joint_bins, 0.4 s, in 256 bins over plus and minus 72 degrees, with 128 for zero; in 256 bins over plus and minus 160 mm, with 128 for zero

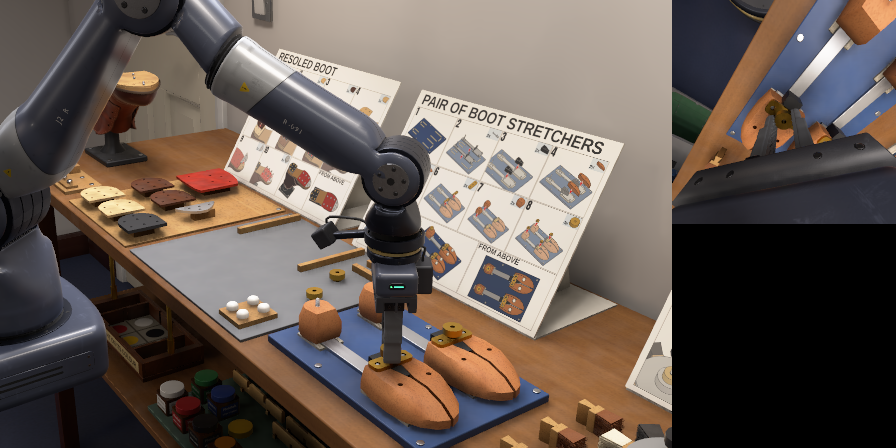R joints 52 46 72 0 60 166, 383 -416 66, 1 -1 -100, 62 78 0, 23. Torso joints 456. Base. Camera -248 -1079 577, 59 72 -36, 78 -63 2

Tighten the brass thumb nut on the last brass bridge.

128 128 128 128 128 125 77 128 128 128 128
